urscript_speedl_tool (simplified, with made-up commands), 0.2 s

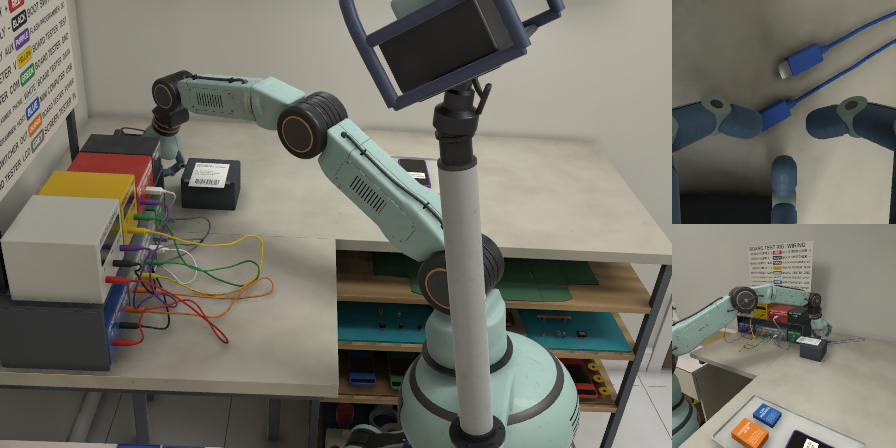R -376 790 1520, -32 91 25, 18 -20 96, 33, tips 0 -24 133, 21 12 132, -21 12 132. Base. Camera 1683, 3 51 86, 100 -6 0

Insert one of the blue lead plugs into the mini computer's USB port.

speedl(in_tool([-0.010, -0.005, 0.098, -0.01, 0.00, 0.01]), a=5)
rq_move(197)
set_thumb([0.000, 0.000, 0.000])
set_index([0.000, 0.000, 0.000])
set_middle([0.000, 0.000, 0.000])
set_base([0.000, 0.000, 0.00])
